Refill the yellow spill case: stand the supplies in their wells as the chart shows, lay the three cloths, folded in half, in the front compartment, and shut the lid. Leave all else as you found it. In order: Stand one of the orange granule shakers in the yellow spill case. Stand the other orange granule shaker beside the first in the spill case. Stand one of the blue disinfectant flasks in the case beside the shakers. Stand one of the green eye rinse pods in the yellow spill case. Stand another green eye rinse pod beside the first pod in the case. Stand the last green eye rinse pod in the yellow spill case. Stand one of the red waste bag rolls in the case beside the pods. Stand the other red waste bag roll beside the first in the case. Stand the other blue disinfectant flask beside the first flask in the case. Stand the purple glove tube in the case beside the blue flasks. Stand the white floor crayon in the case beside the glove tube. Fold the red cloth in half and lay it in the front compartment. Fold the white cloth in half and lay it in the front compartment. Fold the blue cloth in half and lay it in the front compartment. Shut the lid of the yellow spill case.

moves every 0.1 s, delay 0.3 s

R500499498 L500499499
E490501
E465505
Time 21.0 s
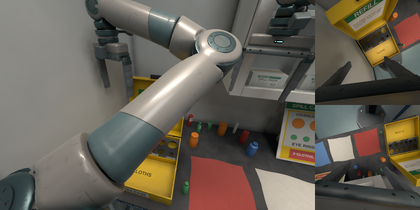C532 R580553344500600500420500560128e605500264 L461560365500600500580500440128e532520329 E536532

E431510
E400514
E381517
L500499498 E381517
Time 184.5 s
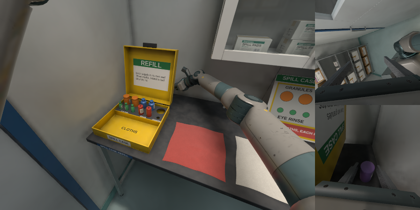C536 R515618452430556544553500585069e579574339 L426467223478573436537567564128e446488310 E498536

hold
R500498498500500500496
hold
R500499498500500500496
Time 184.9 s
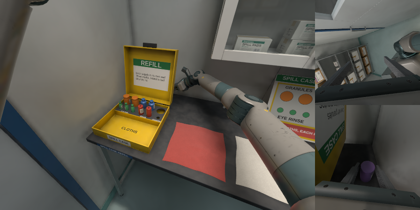C536 R515618452430556544553500585061e580574339 L426467223478573436537567564128e446488310 E498536

hold
R499499498500500500496
hold
R499498498500500500496
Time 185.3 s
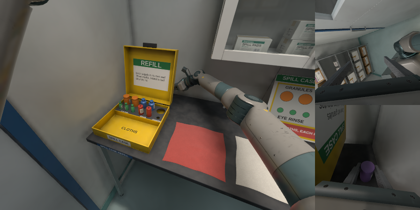C536 R515618452430556544553500585053e579574339 L426467223478573436537567564128e446488310 E498536

hold
hold
hold
hold
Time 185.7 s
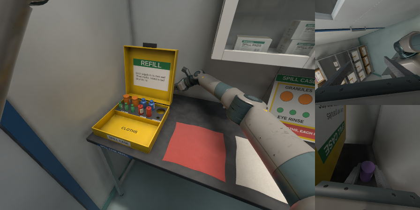C536 R515618452430556544553500585049e579574339 L426467223478573436537567564128e446488310 E498536

R503496496
R506494493
R512491490501500499500
R517489487
R522488484
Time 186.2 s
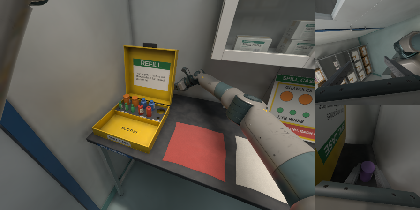C536 R515618452430556544553500585049e581574338 L426467223478573436537567564128e446488310 E498536

R527489480e540495488
R534492476e547495483
R539494472
R542495469500500500500
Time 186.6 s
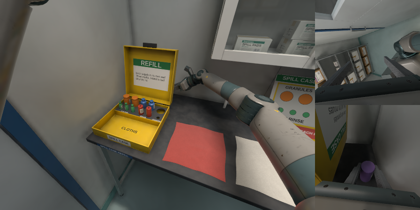C536 R519615449430556544553499585049e589573336 L426467222478573436537567564128e446488310 E498536

R542495467500501501500
R534494464500502500500
R525494460500504500500
R512492455500506500500
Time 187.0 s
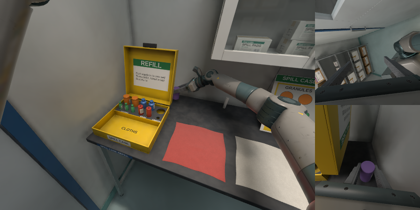C536 R532613440430556545554499584049e610572328 L426467223478573436537567564128e446488310 E498536

R502491451499507500500
R496491448499508500500
R493491446499508500500
R491491446500508501500
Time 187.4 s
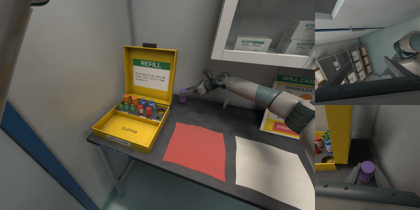C536 R540612428433556549558499581049e625568318 L426467223478573436537567564128e445488310 E498536

R489490447500508501500e521467479
R484488449499508501500e515477484
R479485453499509501500e510487489
R473482457499509500500
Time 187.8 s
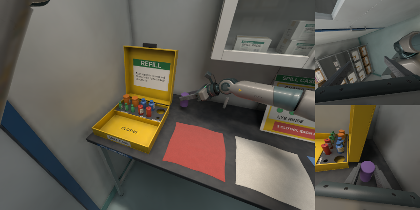C536 R539609413438556555566499576049e635558310 L426467223478573436537567564128e446489311 E498536

R470480462500509500500
R467479469501509501500
R464481476501508501500
R460486490501506501500
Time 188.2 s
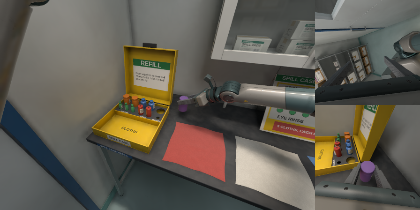C536 R532605398443556560572499569049e638555307 L426467223478573436537567564128e445488311 E498536

R457491503500504500500e466500531
R454496514e461500534
R454499520500501500500e457501534
R459504520e462506529
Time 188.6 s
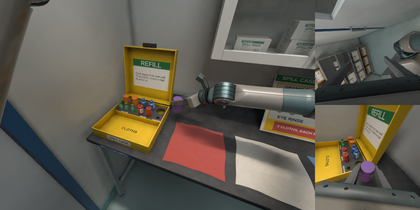C536 R521600392448556565578499563049e631556314 L426467223478573436537567564128e446488311 E498536

R467509517e470510522
R478513511e478511515
R486517506e486514509
R493516503e492513505
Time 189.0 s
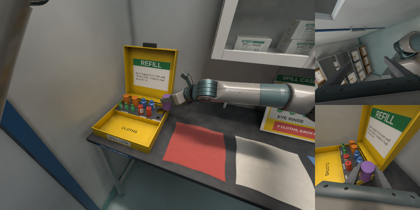C536 R508601398449556565578499562049e620557323 L426467223478573436537567564128e446488311 E498536

R496513501e495511503
R498509500e496508502
Re498505501
hold
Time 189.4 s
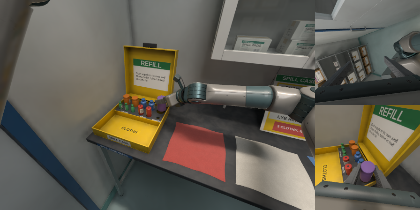C536 R503606400449556565578500562049e616561325 L426467223478573436537567564128e446488310 E498536

hold
hold
hold
hold
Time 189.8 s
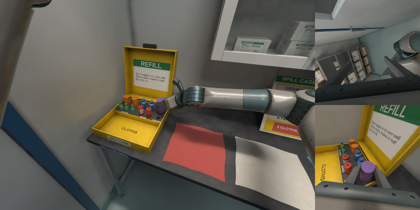C536 R503609400449556565578499562049e616563325 L426468223478573436537567564128e446489311 E498536

hold
R500499500
hold
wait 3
R499499499
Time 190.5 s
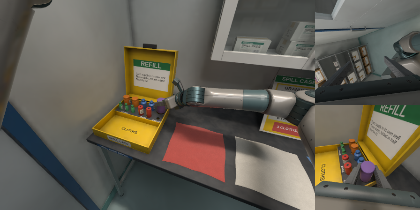C536 R503609401449556565578499562049e616563325 L426468223478573436537567564128e446489311 E498536

R499500501
R498501501
R498502501
R499502500
R499503499
R499503499
R499504499
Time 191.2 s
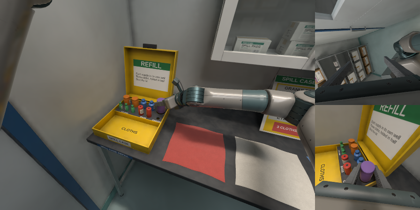C536 R503609401449556565578500562049e616563325 L426468223478573436537567564128e446489311 E498536

R499505499
R500506499
R500506499
R500506499
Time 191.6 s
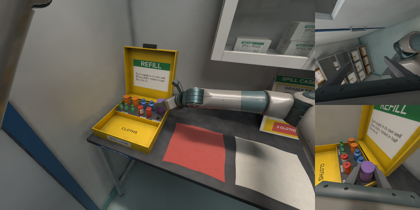C536 R503611401449556565578499562049e616564326 L426468223478573436537567564128e446489311 E498536

R500507499
R499507499e498505501
R499507499e498504501
R499507499e498504501
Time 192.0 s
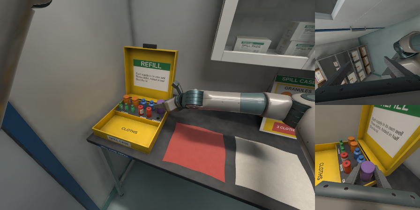C536 R503613401449556565578499562049e616567325 L426468223478573436537567564128e446489311 E498536

R500506499e500504500
R500505499e500504500
R500504499e498502501
R500503499
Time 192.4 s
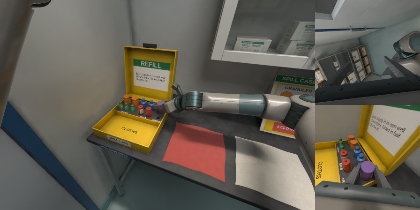C536 R503615401449556565578500562049e615567325 L426468223478573436537567564128e446489311 E498536

R499502499
R499502499
hold
hold
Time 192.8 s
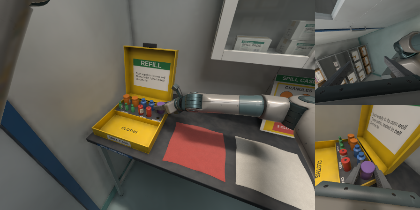C536 R503616401449556565578500562049e615567325 L426467223478573436537567564128e446488310 E498536

R500501499500500500510
R500501499500500500508
hold
hold
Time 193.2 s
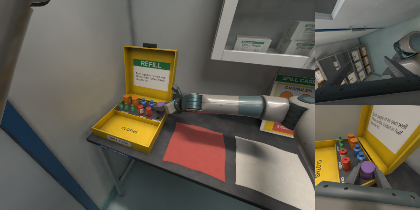C536 R503617402449556565578499562049e615568326 L426468223478573436537567564128e446488311 E498536

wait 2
R501498497
R502493495
R505487493
R507480490
R511476488499501500500
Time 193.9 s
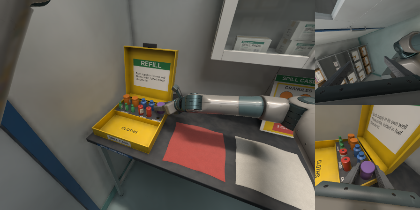C536 R503617401449555566578499562057e616568325 L426468223478573436537567564128e446489311 E498536

R516475486499502500496
R524480483498504499500e518484488
R534487482498506498496e523486484
R543495480496508498500e528489479
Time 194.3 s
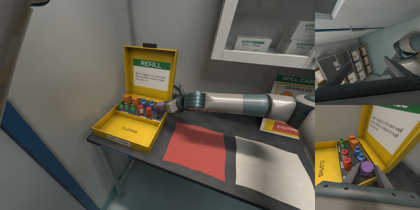C536 R506611399449556566579499562055e619564323 L426468223478573436537567564128e446488311 E498536

R550501480496509498496e531494475
R554503482496511498500e531496474
R556504484496512498496
R557504488496514498500
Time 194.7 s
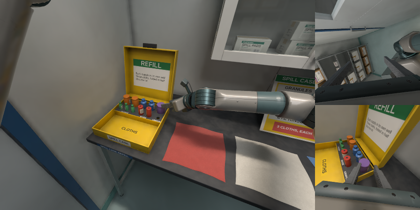C536 R516608393454558567583500556045e628560317 L426468223478573436537567564128e446488311 E498536

R559503492497516498500
R559503495497517499500e523500475
R560503496498518499500e522499475
R560503496498518499500e520498476
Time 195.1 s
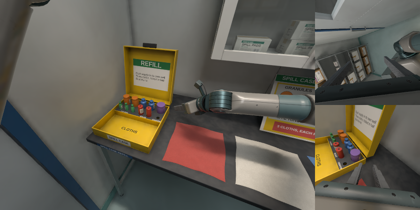C536 R532609389463561570588501547041e635560310 L426467223478573436537567564128e446488311 E498536

R560503496498519499500e519500476
R560502496498519499500e519500476
R560502497498519499500e517501477
R560503499499518499500e515501478
